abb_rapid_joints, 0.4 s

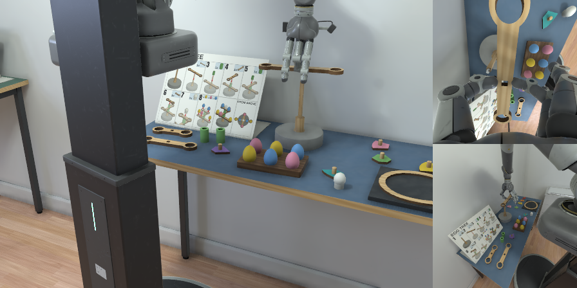R joints -21 49 -46 103 32 56 97, 594 -129 276, 1 0 -100, -94 -34 -1, 25, tips 0 -26 158, 30 95 176, 0 23 159, -30 95 176. Torso joints 936. Base. Camera -738 -926 668, 69 61 -39, 66 -75 -1
MoveAbsJ [-20.7,49.3,-45.7,103.0,31.8,56.3,97.1], vmax, fine, tool0;
g_MoveTo 25.1;
Set_thumb [0.0,-25.6,157.5];
Set_index [30.3,95.0,175.6];
Set_middle [0.0,22.8,159.1];
Set_ring [-30.3,95.0,175.6];
Set_torso [935.5];
Set_base [0.0,0.0,0.0];

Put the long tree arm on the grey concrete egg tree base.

MoveAbsJ [-23.1,50.9,-46.3,102.4,33.0,57.0,102.4], vmax, fine, tool0;
g_MoveTo 10.4;
Set_thumb [0.0,-20.7,155.4];
Set_index [30.3,95.0,175.5];
Set_middle [0.0,14.9,156.0];
Set_ring [-30.3,95.1,175.6];
Set_base [0.2,0.0,0.0];
